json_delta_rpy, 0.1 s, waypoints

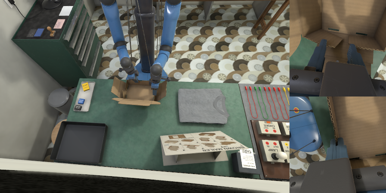R 435 -35 66, 2 22 -98, 100 -3 2, 3. L 530 120 84, 14 -2 -99, -98 10 -14, 46. Base. Camera 1070 141 1088, -44 -9 -90, -8 100 -6

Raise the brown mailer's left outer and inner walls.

{"right": {"position": {"x": 1.1, "y": -0.8, "z": -5.4}, "rotation": {"roll": 0.5, "pitch": 0.3, "yaw": 0.0}, "grip": 0.00}, "left": {"position": {"x": -12.0, "y": -2.1, "z": -12.4}, "rotation": {"roll": -0.2, "pitch": 1.6, "yaw": 2.2}}}
